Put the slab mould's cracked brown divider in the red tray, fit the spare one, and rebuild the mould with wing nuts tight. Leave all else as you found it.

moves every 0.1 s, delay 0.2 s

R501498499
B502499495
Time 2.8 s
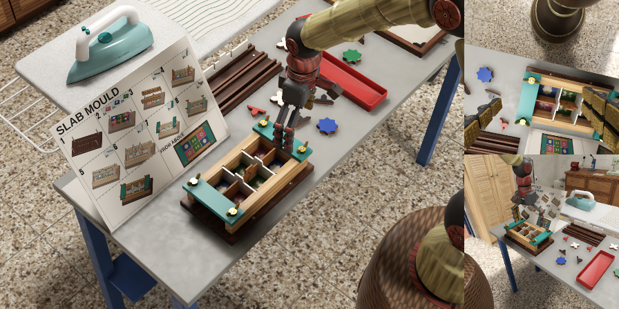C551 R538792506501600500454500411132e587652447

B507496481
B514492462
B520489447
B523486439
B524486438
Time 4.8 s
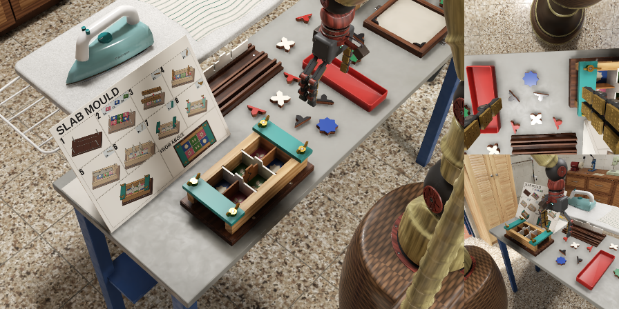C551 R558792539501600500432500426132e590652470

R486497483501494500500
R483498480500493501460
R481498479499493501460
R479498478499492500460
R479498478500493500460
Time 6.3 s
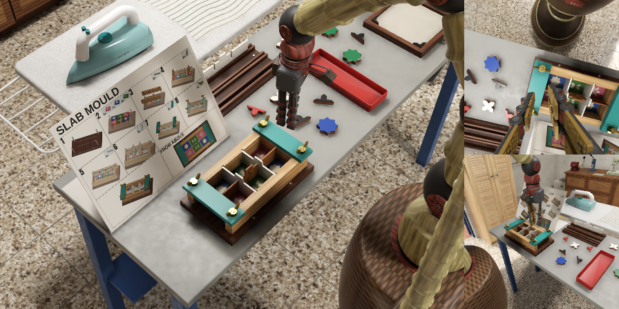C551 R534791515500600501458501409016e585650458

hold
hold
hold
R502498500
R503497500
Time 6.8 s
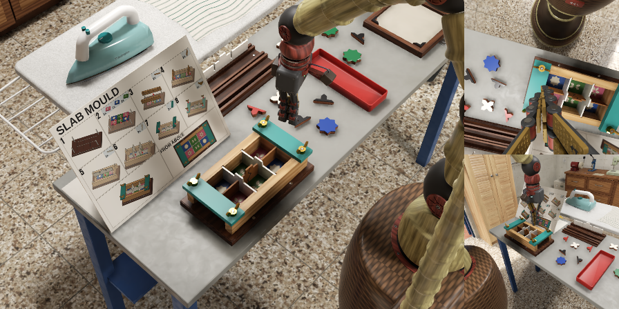C551 R534792515500600500458500409000e585650458

hold
hold
hold
R502509498500499500500
R503520497500497500500
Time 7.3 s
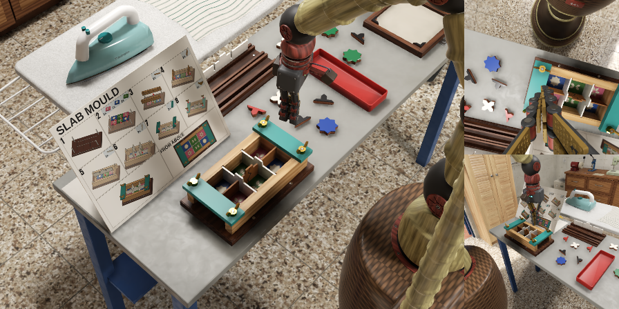C551 R535791515500600500458500409000e585649458

R503529497499497500500
R503531498500497500500
R503528498
R503523498
R502519499
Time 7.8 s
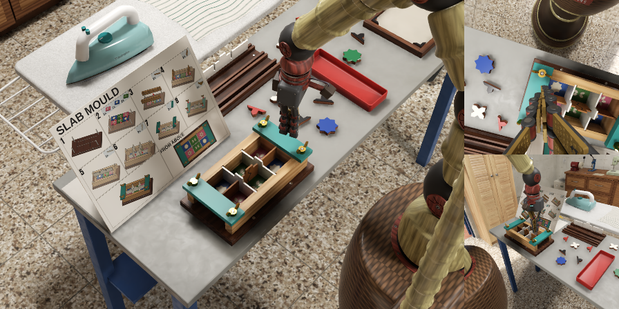C551 R535804514501600500462500408000e580653464

R502516499
R500509500
hold
hold
hold
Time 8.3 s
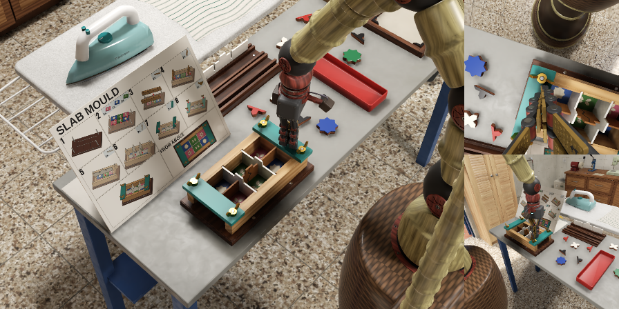C551 R535813514500600500462500408000e576657469

R501498494
R501498490
R503498487
R505499486
R509499485
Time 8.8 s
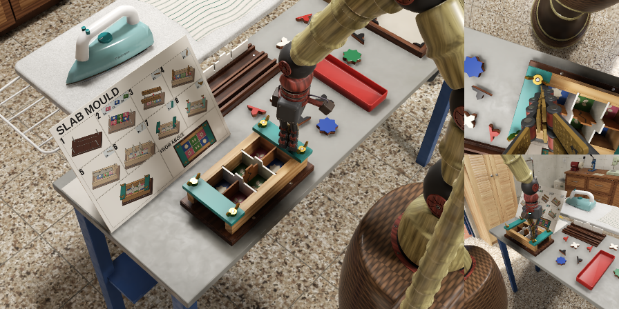C551 R535812511500600500462500408000e576657467

R514499484
R521498486
R527498489
R530499497499501500500
R530499506
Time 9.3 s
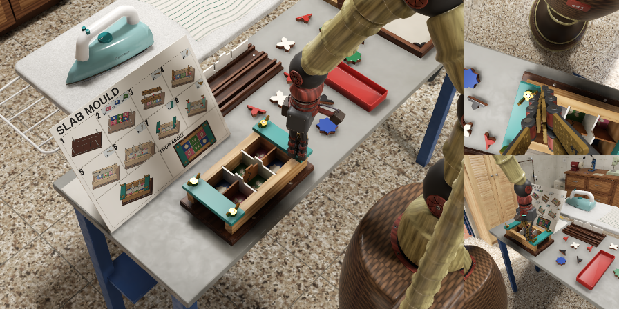C551 R543812503500600500462500408000e581654462

R524499516
R514499522
R499498525
R486498526
R475498521
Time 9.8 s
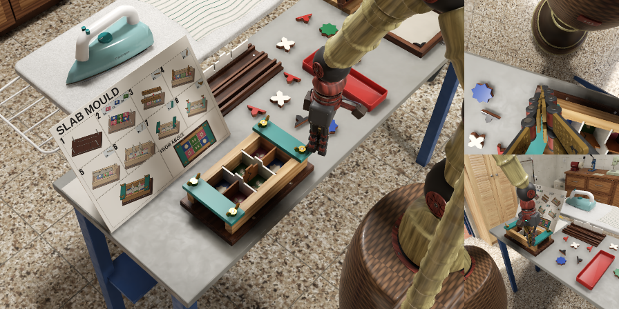C551 R553812509500600499461499408000e585654464

R467498515
R467498503
R473498492
R483498482
R494498475
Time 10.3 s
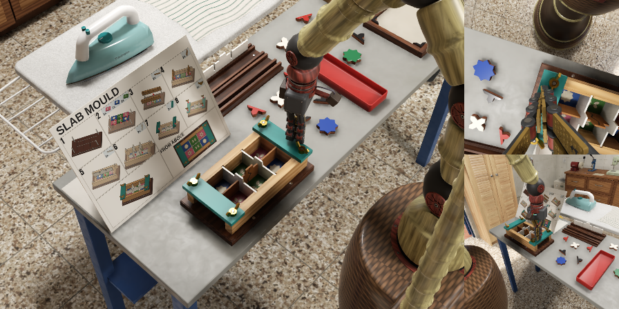C551 R539812517501600499461500408000e577657470

R506499472
R516499473500501501500
R524498480
R529498488
R531499499
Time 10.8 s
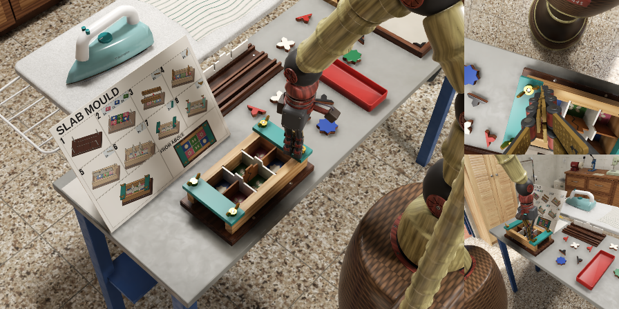C551 R541812504500600501460500408000e580655462

R530499507
R523499516
R513499522
R499499525
R486498526
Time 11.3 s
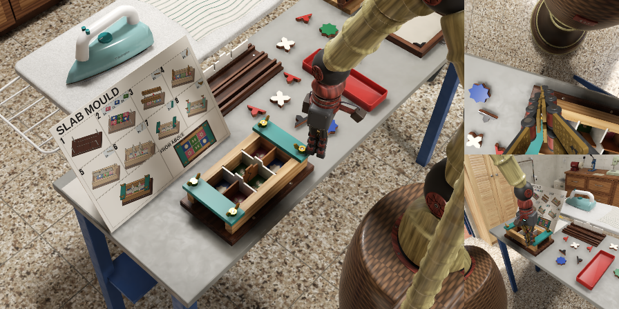C551 R553812507499600500460499408000e585654462

R474498521
R467498515
R467498502
R473498491
R484497481
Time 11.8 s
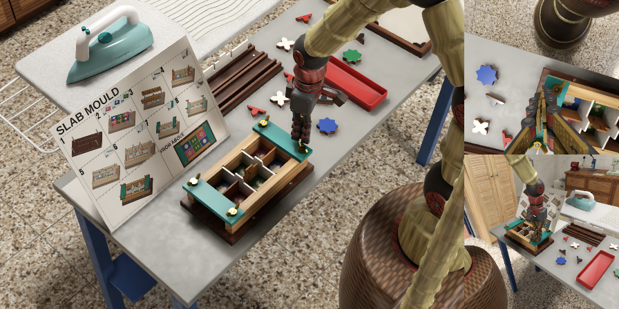C551 R542812518500600499460500408000e579657470

R495498475500501501500
R506498472
R516499474
R524499480
R529499489
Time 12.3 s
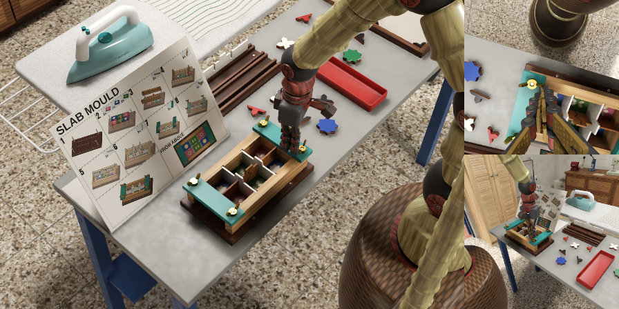C551 R537812507500600500460500408000e577656465

R531499499
R530499508
R523498516
R513498522
R497498526
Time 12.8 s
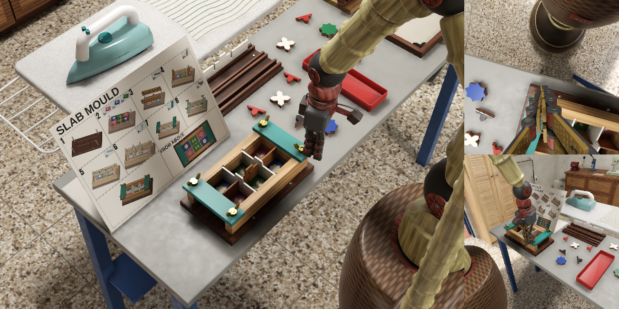C551 R552812506499600500460499408000e585654462

R485499526
R473499521
R467498513501501500500
R468498501
R474498491
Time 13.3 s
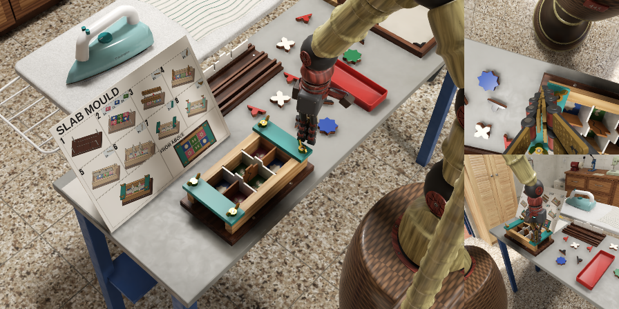C551 R545812517500600499460499409000e582656469

R484497481
R495498474
R507498472
R516498475
R525499481
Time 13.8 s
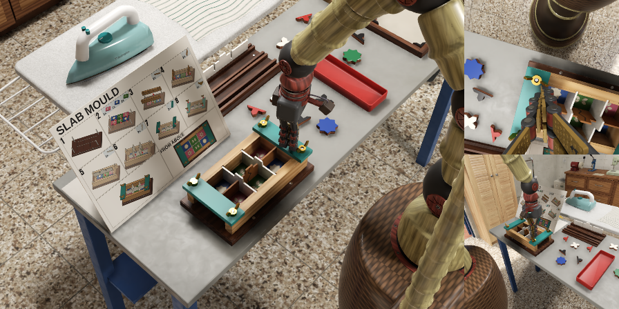C551 R536811510500600500459500409000e577657466

R530499489
R532499499
R529499508
R522499516
R512499523
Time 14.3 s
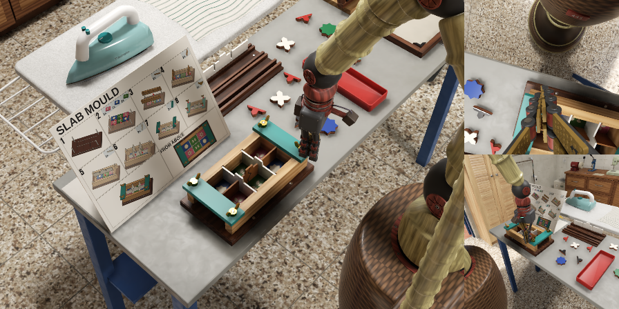C551 R549811504499600500459500409000e584653461

R497498526
R484498526
R473498521
R467498513501501500500
R468498500
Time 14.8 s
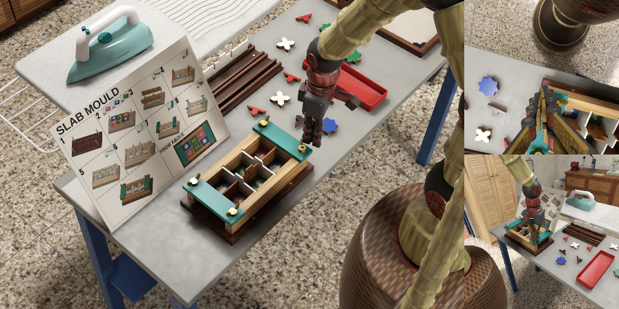C551 R549811515500600499459499409000e583655467

R474498490
R485498480
R496499474
R508499473
R516497476
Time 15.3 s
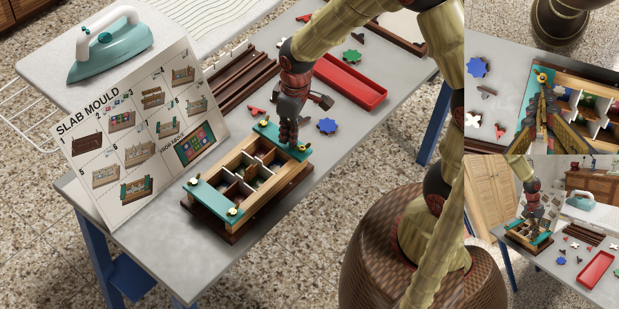C551 R535811511500600500458501409000e577657466

R514488485
R507481496499504500532
R504484504499521500500
R505493508499539500500
R507497509499549500500
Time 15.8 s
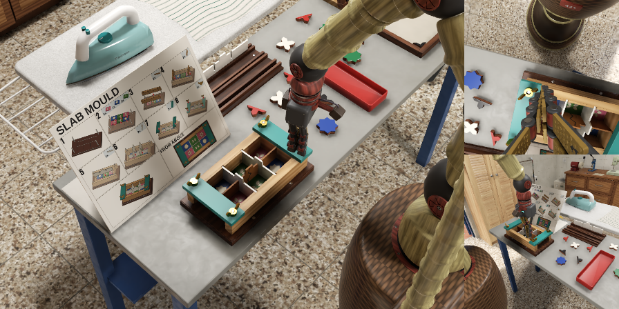C551 R540806505500600500454500411000e582653460

R508498508499551500500
R508497508500551500500
R508497507500547500500
R505498505500530500500
hold
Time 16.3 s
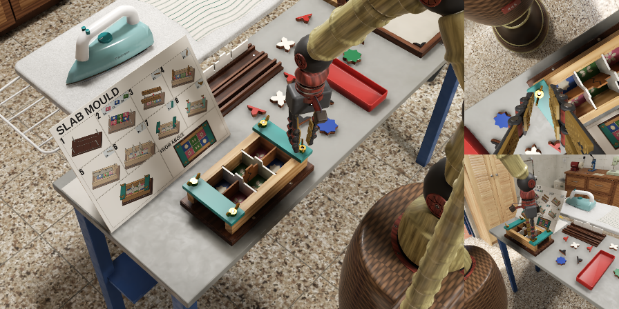C551 R543805509499600500401499487032e584653461

R501499499500502500500
R501498499
R501499499
R502506499500502500500
R502514499500504499500
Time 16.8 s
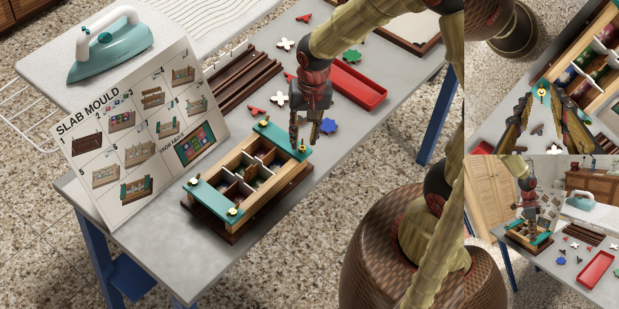C551 R544805510499600500400499498032e584653461

R502517499
R501515499500501500468
R501508499
hold
R501498500
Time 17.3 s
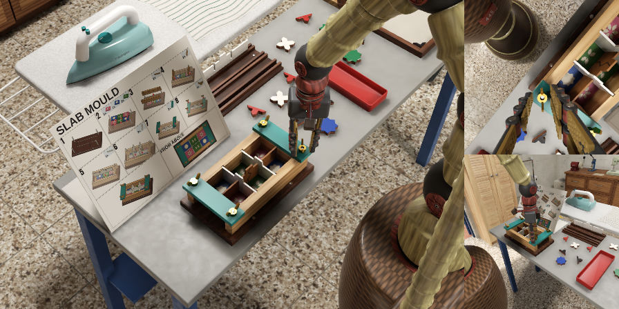C551 R544813509500600499400500502031e580656466

hold
hold
hold
hold
hold
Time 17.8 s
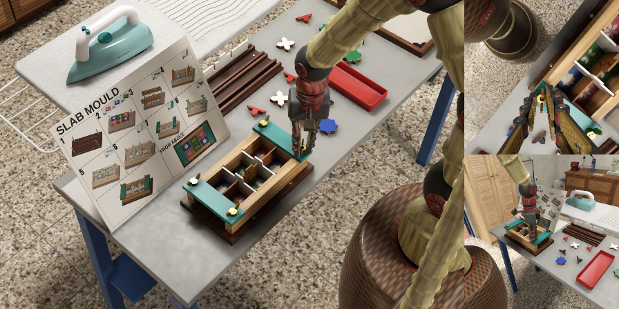C551 R544813509500600500400500502015e580656466

hold
hold
R502492499
R502486500500497500500
R503482502500487500500
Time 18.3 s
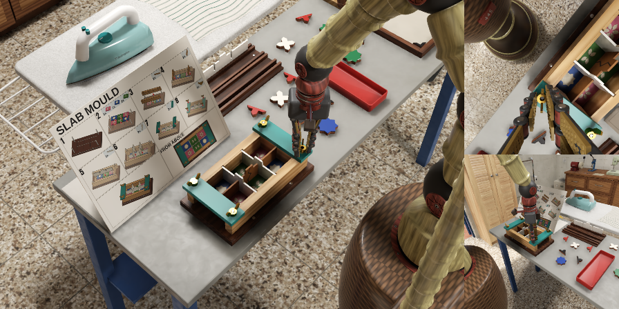C551 R544813509500600500400500502015e580656466

R506483507500475500500
R513490519500464500500
R520498530500458500500
R521508533501458500500
R518516527501463500500
